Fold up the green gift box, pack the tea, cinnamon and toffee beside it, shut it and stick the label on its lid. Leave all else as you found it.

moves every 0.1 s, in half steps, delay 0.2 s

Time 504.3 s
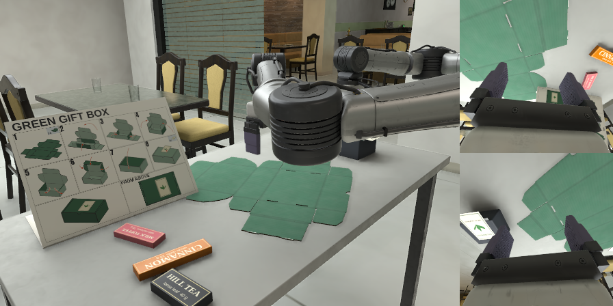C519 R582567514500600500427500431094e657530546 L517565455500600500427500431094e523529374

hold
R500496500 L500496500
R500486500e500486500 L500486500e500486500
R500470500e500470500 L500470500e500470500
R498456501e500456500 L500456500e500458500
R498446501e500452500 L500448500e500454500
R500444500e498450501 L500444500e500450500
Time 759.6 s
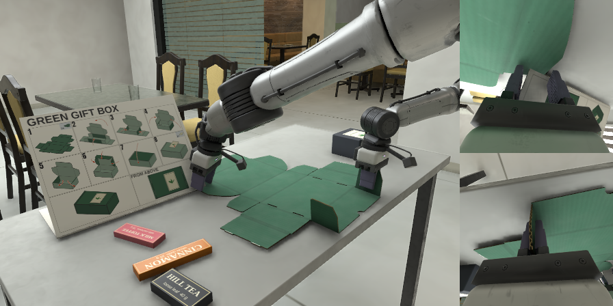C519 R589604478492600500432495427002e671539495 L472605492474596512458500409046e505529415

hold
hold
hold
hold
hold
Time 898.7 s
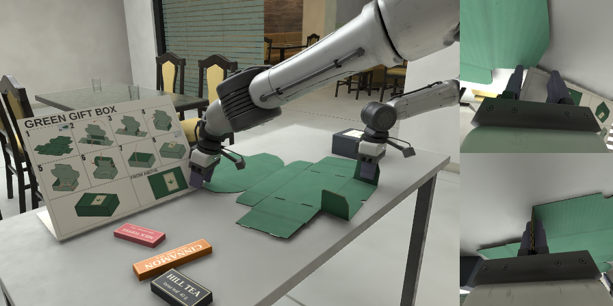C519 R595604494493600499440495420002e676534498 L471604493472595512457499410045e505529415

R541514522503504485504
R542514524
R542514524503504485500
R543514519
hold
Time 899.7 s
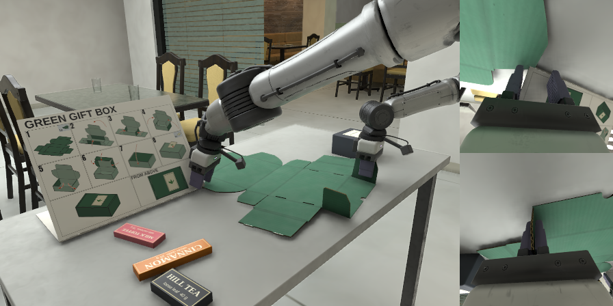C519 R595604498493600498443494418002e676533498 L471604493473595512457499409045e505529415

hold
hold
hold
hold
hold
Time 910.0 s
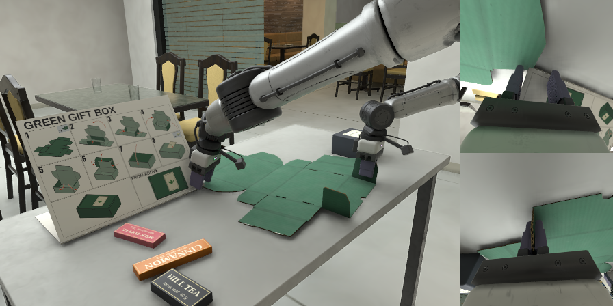C519 R595604498493600498442495418002e677533498 L471604493473595513457500410044e505529415

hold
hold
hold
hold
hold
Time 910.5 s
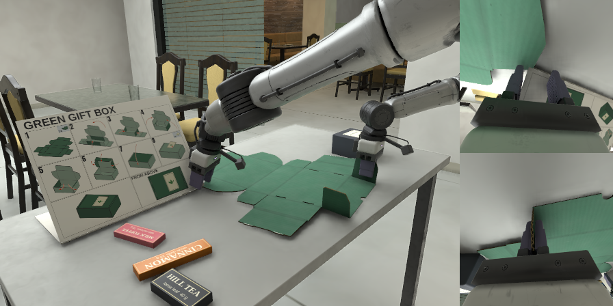C519 R595604498493600499442495418002e677533498 L471604493473595513457500410044e505529415

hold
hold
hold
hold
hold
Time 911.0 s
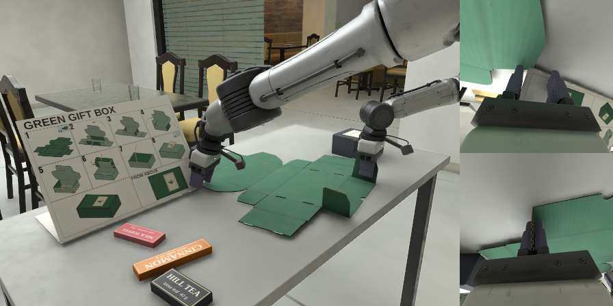C519 R595604498493600498442495419002e676533498 L471604493473595513457500410044e505529414

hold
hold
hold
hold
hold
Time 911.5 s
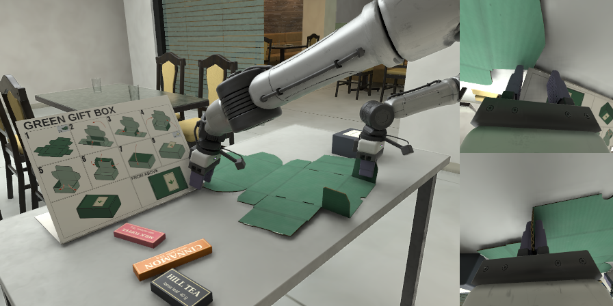C519 R595604498493600499442495418002e677533498 L471604493473595513457500410044e505529415

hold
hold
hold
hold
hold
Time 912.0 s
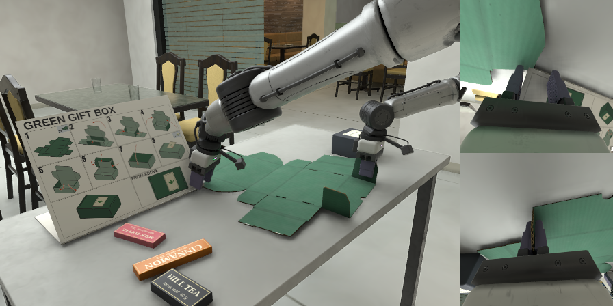C519 R595604498493600498442495418002e676533498 L471604493473595513457500410044e505529414

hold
R538514506
hold
hold
hold
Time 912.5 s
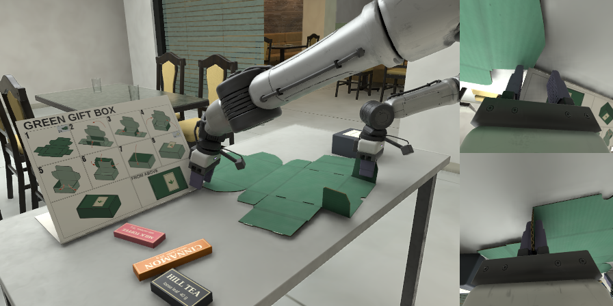C519 R595604498493600498442495418002e677533498 L471604493473595513457500410044e505529415

hold
hold
hold
hold
hold
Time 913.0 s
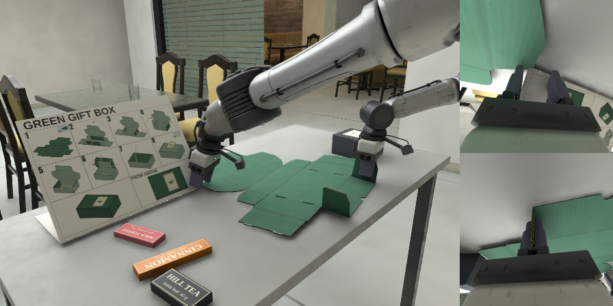C519 R595604498493600498442495418002e676533498 L471604493473595513457500410044e505529415

hold
hold
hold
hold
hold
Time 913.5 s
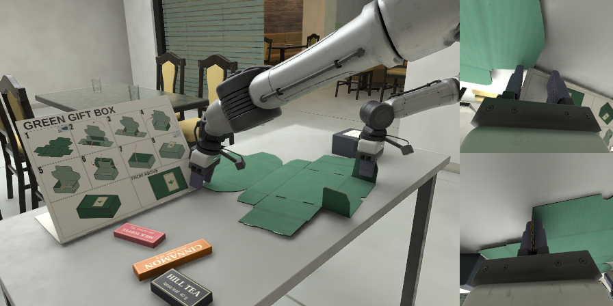C519 R595604498493600498442495418002e676533498 L471604493473595513457500410044e505529415

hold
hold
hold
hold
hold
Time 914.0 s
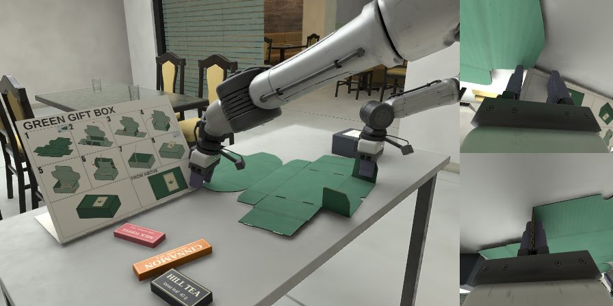C519 R595604498493600499442495418002e677533498 L471604493473595513457500410044e505529414

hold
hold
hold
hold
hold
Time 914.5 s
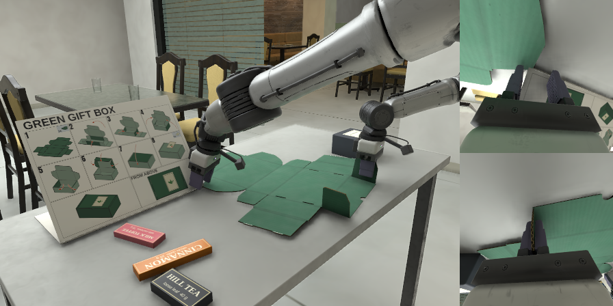C519 R595604498494600499442495418002e676533498 L471605493473595513457500410044e505529415

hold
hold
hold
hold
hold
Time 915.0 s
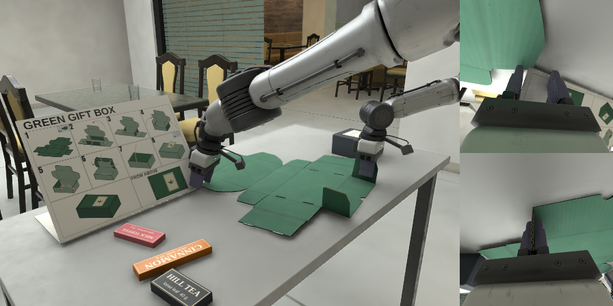C519 R595604498494600498442495418002e676533498 L471605493473595513457500410044e505529415

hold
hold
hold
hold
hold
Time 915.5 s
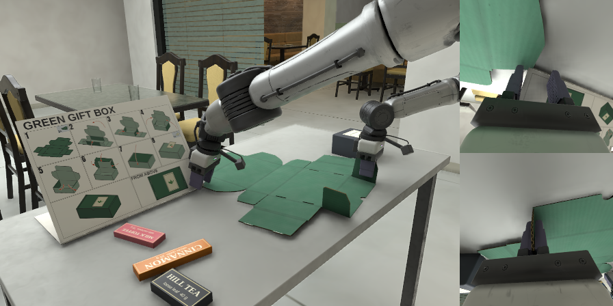C519 R595604498494600499442495418002e676533498 L471605493473595513457500410044e505529415

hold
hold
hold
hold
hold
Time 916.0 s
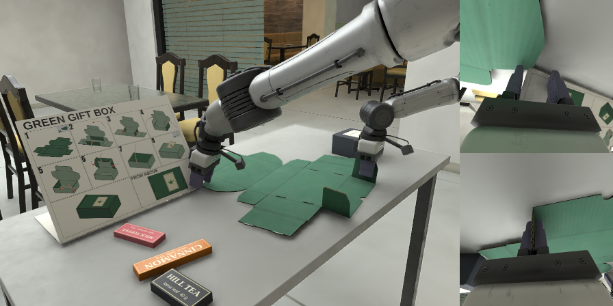C519 R595604498494600499442495418002e676533498 L471605493473595513457500410044e505529415

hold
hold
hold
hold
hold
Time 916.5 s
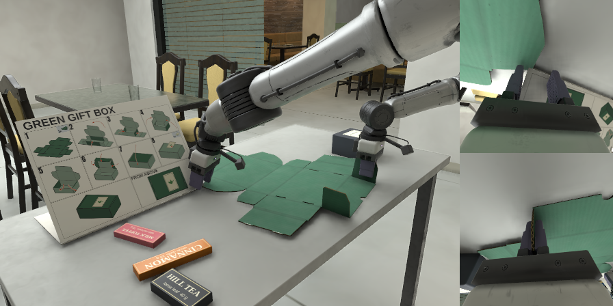C519 R595604498493600499442495418002e676533498 L471605493473596513457500410044e505529415

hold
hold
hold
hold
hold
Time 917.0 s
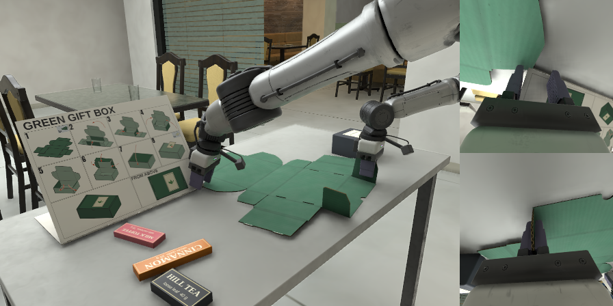C519 R595604498494600498442495418002e677533498 L471605493473595513457500410044e505529414

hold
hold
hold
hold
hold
